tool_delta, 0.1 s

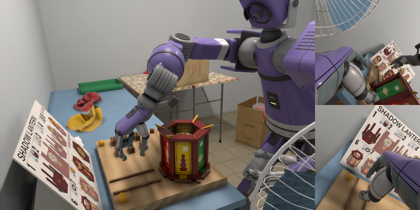R -87 337 569, 1 100 0, -94 1 -34, 22, tips 15 21 124, 15 72 125, 6 44 74, -10 40 66. L 252 373 547, -83 7 55, 55 -11 83, 70, tips 15 -4 124, 21 -89 126, 4 -89 125, -12 -90 122. Base. Camera 486, -2 32 95, 100 5 0

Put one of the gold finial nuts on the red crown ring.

R514521523499500481501t500500500i500499500m500500500r500500500 L500500500500500500499t500500500i500501500m500500500r500500500 B500500500
